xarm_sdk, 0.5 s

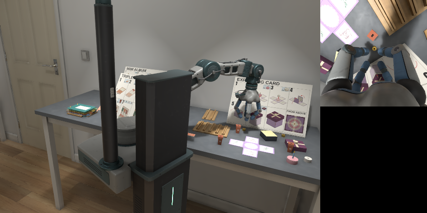R -194 -642 90, 0 0 -100, 46 -89 0, 40, tips 0 -29 158, 29 0 157, 0 29 158, -29 0 158. Base. Camera -678 553 557, 66 -68 -33, -71 -70 3
arm.set_servo_cartesian([-193.8, -641.9, 90.0, -179.9, 0.0, 27.7])
arm.set_gripper_position(210)
arm.move_thumb(0.0, -29.4, 157.5)
arm.move_index(29.4, 0.0, 157.3)
arm.move_middle(0.0, 29.3, 157.6)
arm.move_ring(-29.3, 0.0, 157.8)
base.move(0.0, 0.0, 0.0)

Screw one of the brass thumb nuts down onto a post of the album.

arm.set_servo_cartesian([-192.0, -644.0, 49.4, -179.9, 0.1, 27.7])
arm.set_gripper_position(141)
arm.move_thumb(0.0, -22.7, 156.6)
arm.move_index(22.2, 0.0, 156.3)
arm.move_middle(0.0, 22.1, 155.6)
arm.move_ring(-20.5, 0.0, 155.9)
